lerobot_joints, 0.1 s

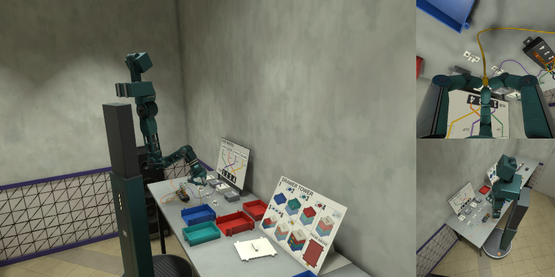R joints 71 -2 121 -1 -85 -140, 242 -293 144, 39 11 -91, 20 96 20, 10, tips 0 -15 137, 13 7 136, -9 5 134. Torso joints 781. Base. Camera -809 -1590 825, 64 74 -23, 75 -66 -6
{"j1.pos": 71.0, "j2.pos": -2.5, "j3.pos": 121.3, "j4.pos": -0.7, "j5.pos": -85.2, "j6.pos": -139.9, "grip.pos": 7, "thumb_x.pos": 0.0, "thumb_y.pos": -14.9, "thumb_z.pos": 136.5, "index_x.pos": 12.6, "index_y.pos": 7.3, "index_z.pos": 136.4, "middle_x.pos": -9.4, "middle_y.pos": 5.4, "middle_z.pos": 134.2, "t1.pos": 781.5, "forward.pos": 0.0, "left.pos": 0.0, "turn_left.pos": 0.0}

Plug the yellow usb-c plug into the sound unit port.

{"j1.pos": 67.9, "j2.pos": 3.1, "j3.pos": 114.3, "j4.pos": -0.1, "j5.pos": -83.7, "j6.pos": -138.5, "grip.pos": 0, "thumb_x.pos": 0.0, "thumb_y.pos": -12.1, "thumb_z.pos": 134.8, "index_x.pos": 9.6, "index_y.pos": 3.3, "index_z.pos": 133.9, "middle_x.pos": -9.8, "middle_y.pos": 5.1, "middle_z.pos": 134.2, "t1.pos": 781.4, "forward.pos": -0.2, "left.pos": 0.0, "turn_left.pos": 0.0}
